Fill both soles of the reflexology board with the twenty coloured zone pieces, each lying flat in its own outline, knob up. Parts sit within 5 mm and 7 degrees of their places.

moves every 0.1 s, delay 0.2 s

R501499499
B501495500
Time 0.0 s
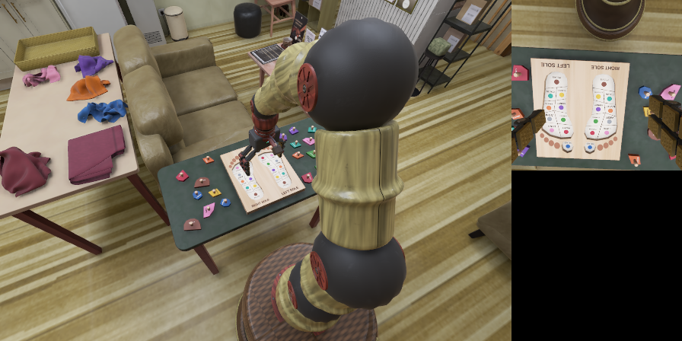C556 R502672376500600499414500449132e521532301

B504482500
B507466500
B509455500
B509452500
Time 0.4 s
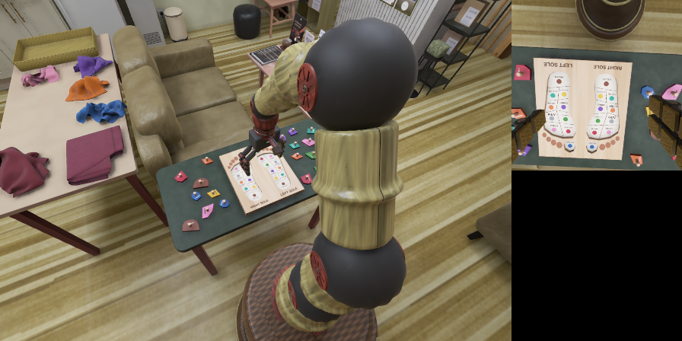C555 R503671377501600500414501449132e524532304

B509456500
R497497496 B506468499
hold
hold
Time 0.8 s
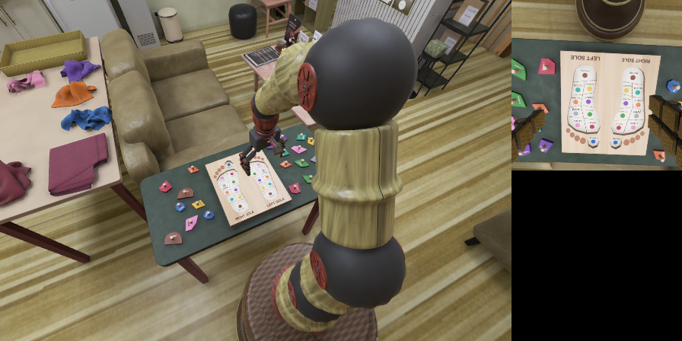C556 R501672376500600499414499449132e518532299

hold
hold
hold
hold
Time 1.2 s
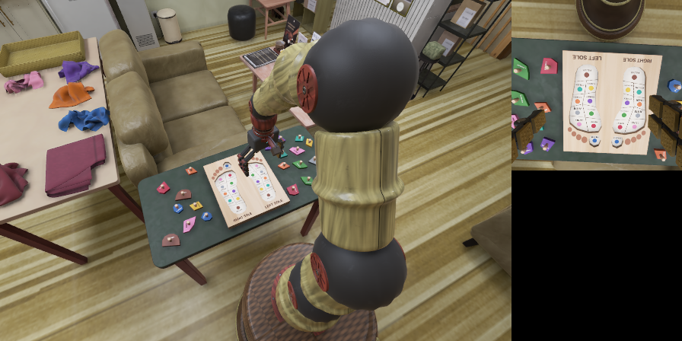C555 R502671376501600500414500449132e522531301

hold
hold
hold
hold
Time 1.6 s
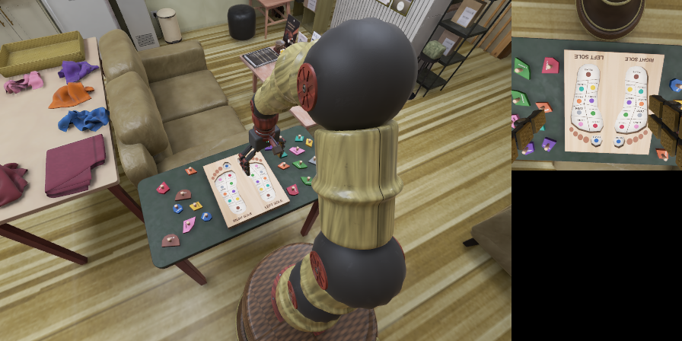C556 R502672376500600499414500449132e521532301

hold
R495500500500499500460
R488502499500497500460
R475504499500493500460
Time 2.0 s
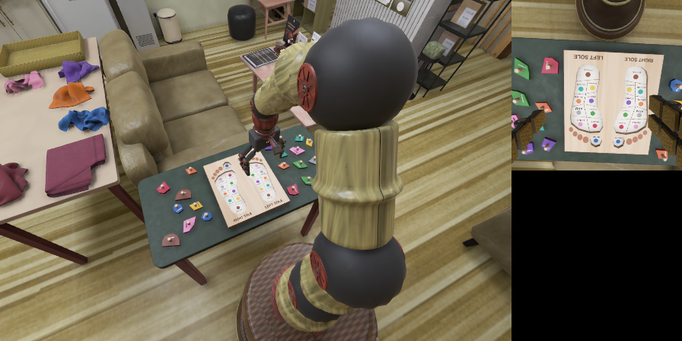C556 R501672376500600499414500448132e521532301

R464506499500491500500
R455509499500489500500
R451511499500488501460
R450513499500487501460
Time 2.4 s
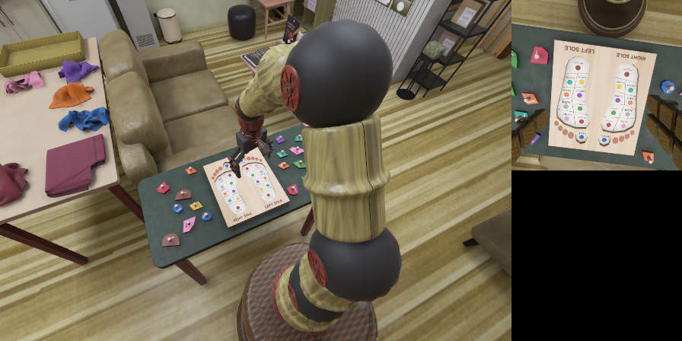C556 R487675376501600499421501438121e515534305

R450514500500487501460
R450516499500487502460
R450516499500487502460
R451517499500487501460
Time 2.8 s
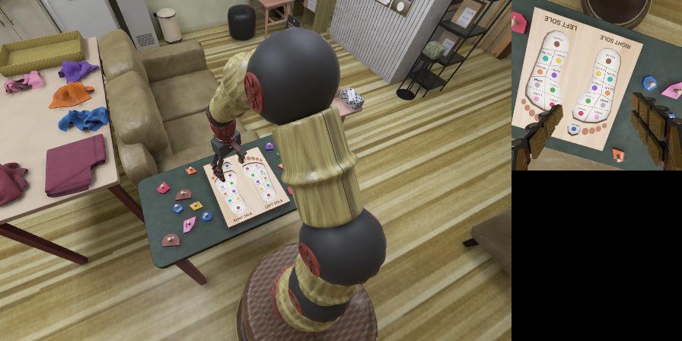C556 R469681376502600499432501426090e507538310

R450517500500487501460
R450517500500487501461
R450516500501487502500
R451515500501487502500
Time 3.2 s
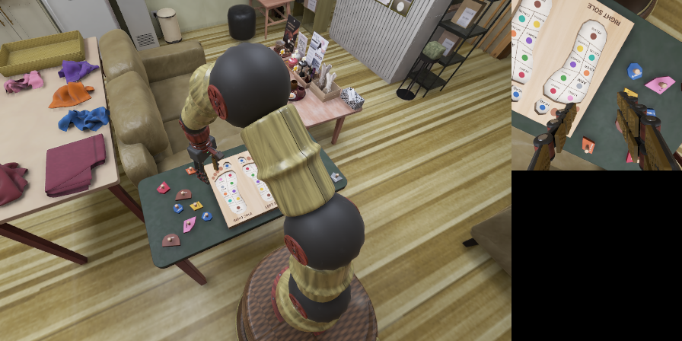C556 R445689376502600499449500414049e491547317

R452514500500487501500
R453513500500488501500
R455512500500489501500
R465510500500491502500
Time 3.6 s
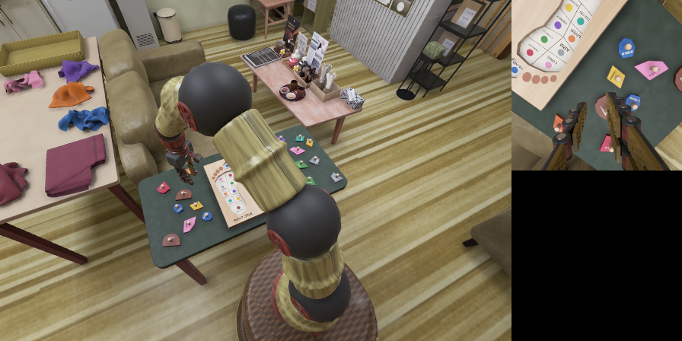C556 R427695376502600500464500407028e482553319

R476507500500493502500
R489504500
R497501500
R502500500
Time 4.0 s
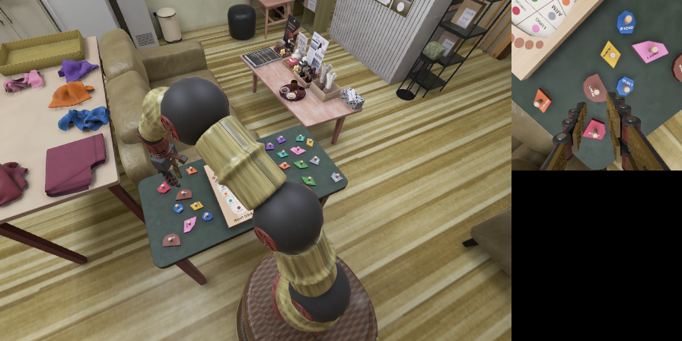C556 R413700375501600499475500403028e472561321

R502499500
hold
hold
hold
hold
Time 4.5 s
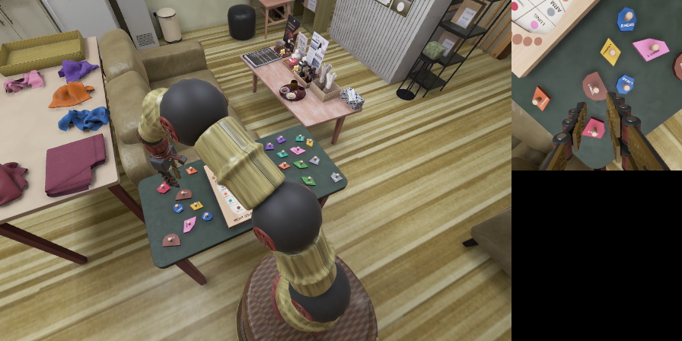C556 R413701376500600500475500403028e472562322

R503497499
hold
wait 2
R501501500
R502506500
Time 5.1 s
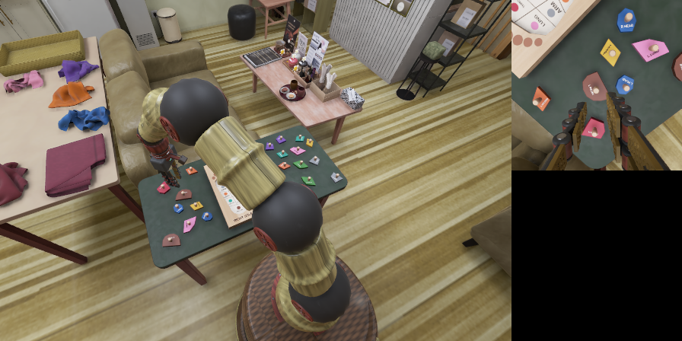C556 R413700376500600500475500403028e472561321

R502514500
R501519500
R501523501
R501524501
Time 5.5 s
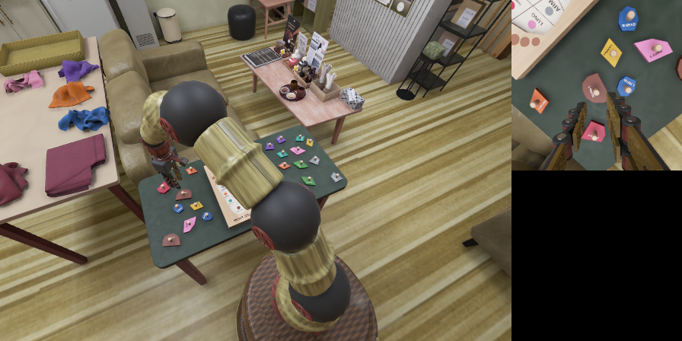C556 R414706376500600499475499403028e470565323

R502524500
R501521499501500500500
R501516499
R501510500
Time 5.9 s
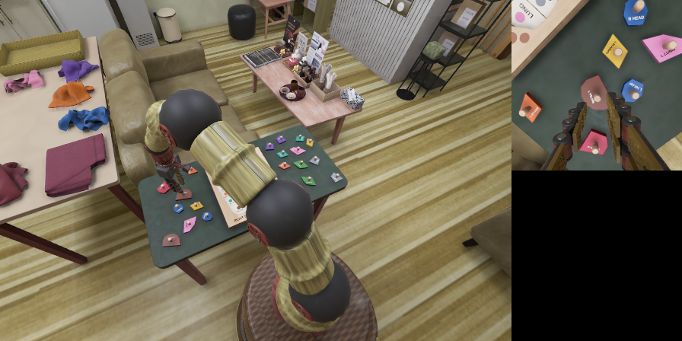C556 R414717376501600499475500403028e467571326

hold
hold
R501498499
hold
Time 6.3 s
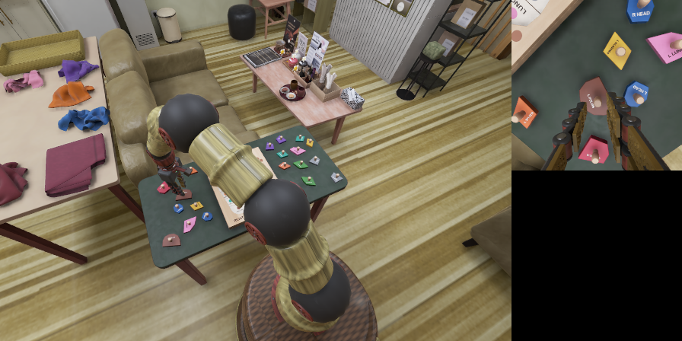C556 R414720376501600500475500403028e467573327

hold
hold
R501505500
R501511500
R502516499
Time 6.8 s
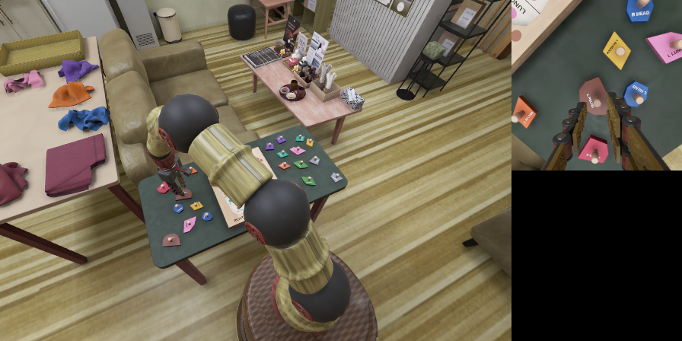C556 R413720376500600500475500403028e466574327

R501515499500500500493
R502513499
R501508500
hold
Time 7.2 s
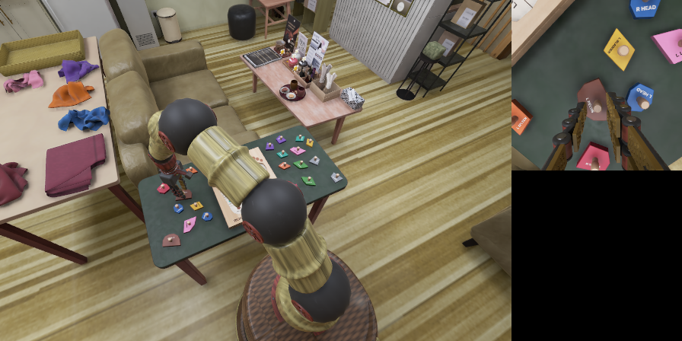C556 R413727376501600500475500403028e464578329

hold
R501498499500500501486
hold
R502499500500500500500
